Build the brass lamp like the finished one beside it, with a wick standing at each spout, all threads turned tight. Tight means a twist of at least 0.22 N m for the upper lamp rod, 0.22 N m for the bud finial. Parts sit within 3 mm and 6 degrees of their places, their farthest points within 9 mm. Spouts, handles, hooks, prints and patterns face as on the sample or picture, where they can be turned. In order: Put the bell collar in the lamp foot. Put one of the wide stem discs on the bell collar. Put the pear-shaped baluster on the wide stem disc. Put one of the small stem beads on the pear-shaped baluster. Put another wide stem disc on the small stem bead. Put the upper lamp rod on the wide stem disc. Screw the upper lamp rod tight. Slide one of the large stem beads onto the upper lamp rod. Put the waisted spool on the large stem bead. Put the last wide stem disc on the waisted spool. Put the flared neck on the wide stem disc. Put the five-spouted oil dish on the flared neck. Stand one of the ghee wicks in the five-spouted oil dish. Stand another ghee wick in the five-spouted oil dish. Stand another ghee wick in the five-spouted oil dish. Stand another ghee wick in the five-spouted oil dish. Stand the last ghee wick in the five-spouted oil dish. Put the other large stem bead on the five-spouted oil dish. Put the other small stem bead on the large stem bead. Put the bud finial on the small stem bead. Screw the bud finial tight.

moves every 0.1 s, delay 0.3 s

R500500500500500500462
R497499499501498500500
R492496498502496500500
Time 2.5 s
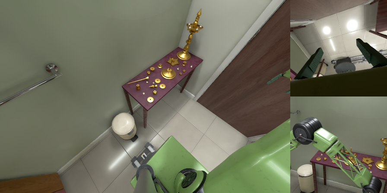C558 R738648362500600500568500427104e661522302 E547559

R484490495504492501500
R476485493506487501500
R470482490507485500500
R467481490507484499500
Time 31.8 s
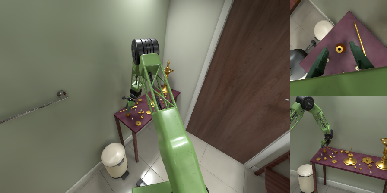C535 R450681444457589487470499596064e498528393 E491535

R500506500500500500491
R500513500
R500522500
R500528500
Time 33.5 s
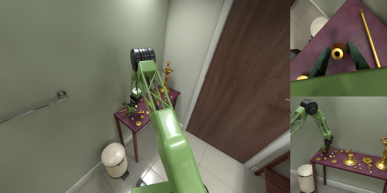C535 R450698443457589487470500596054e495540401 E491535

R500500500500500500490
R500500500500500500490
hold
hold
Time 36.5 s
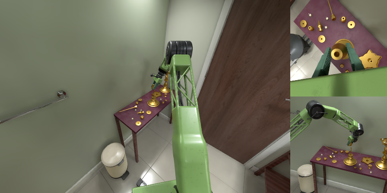C535 R520646495456589486470500595042e545532403 E491535

hold
hold
R500500500
R500501500
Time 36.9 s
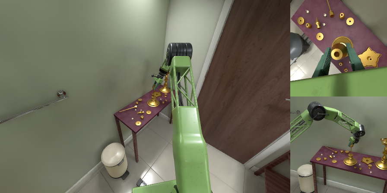C535 R522648496457589486470500595042e546534405 E491535

R500504500
R500505500
R500504500
R500503500
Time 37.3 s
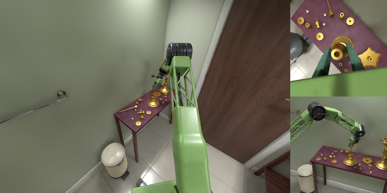C535 R522649496457589486470500595042e546534405 E491535

R500503500
R500503500
R500503500
hold
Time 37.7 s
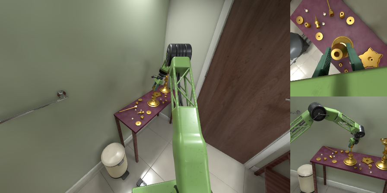C535 R522651496457589486470500595042e546535406 E491535

hold
R501499500
hold
hold
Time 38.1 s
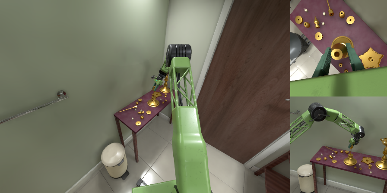C535 R522652496457589486470500595042e546536406 E491535

hold
R500506500
R500514500
R500522500
R500526500
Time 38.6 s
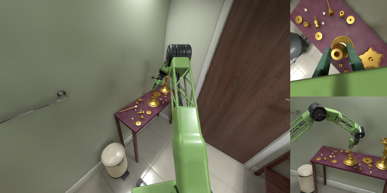C535 R522653497457589486470500595042e546536406 E491535

R500528500
R500528500
R500522500
R500518500
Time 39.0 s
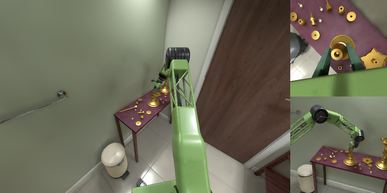C535 R522663497457589486470500595042e546540409 E491535

R500511500
R501507500
R501503500
hold
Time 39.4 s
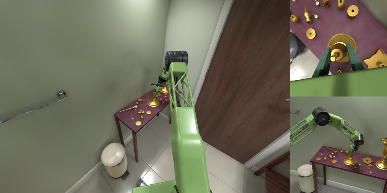C535 R522673496457589486470500595042e546546413 E491535

R500499500
hold
R500500500500500500513
hold
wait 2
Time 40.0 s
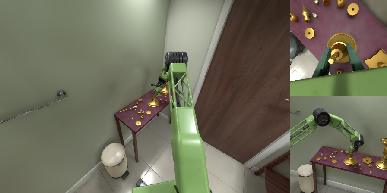C535 R522674497457589486470500595042e546547414 E491535

R501499500
R504493501
R509486502500500499500
R517483502502501496500
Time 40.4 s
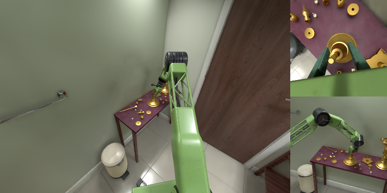C535 R522674497457589486470500595055e546547414 E491535

R525486502503502493500
R531500501503501489500
R534517500503501486500
R536530499504501483500
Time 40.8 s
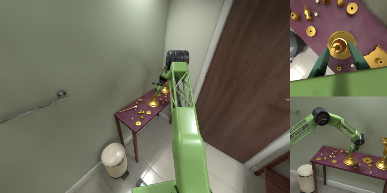C535 R526670497460591488471500596055e548544412 E491535

R538537499505500482500
R535539500505499484500
R530536500504499486500
R522526500503499490500
